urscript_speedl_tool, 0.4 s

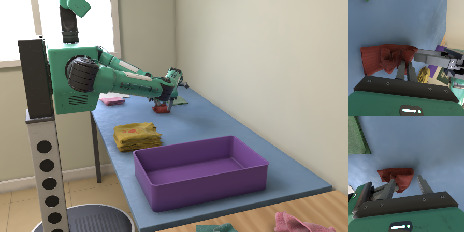R -55 686 2081, -25 94 21, 39 30 -87, 62. L -104 697 2113, 38 60 -71, 28 -80 -53, 8. Base. Camera 740, -1 34 94, 100 2 0

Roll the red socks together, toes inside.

speedl(in_tool([0.002, -0.002, 0.025, -0.05, -0.01, 0.01]), a=5) # right
rq_move(111) # right
speedl(in_tool([0.000, 0.000, 0.000, 0.00, 0.00, 0.00]), a=5) # left
rq_move(241) # left
set_base([0.000, 0.000, 0.000])
